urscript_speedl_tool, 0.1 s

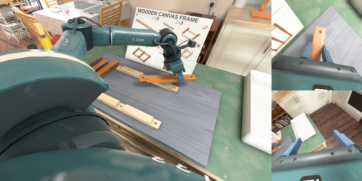R 487 50 -128, 57 65 51, 63 6 -78, 110. L 211 398 473, 47 88 1, 2 0 -100, 33. Base. Head 51 46. Camera 1336, 0 72 70, 100 0 0

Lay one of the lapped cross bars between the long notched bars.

speedl(in_tool([0.000, 0.000, 0.000, 0.00, 0.00, 0.00]), a=5) # right
rq_move(0) # right
speedl(in_tool([-0.023, 0.037, -0.013, 0.30, -0.05, -0.63]), a=5) # left
rq_move(255) # left
set_base([0.000, 0.000, 0.00])
set_head([0.00, 0.00])
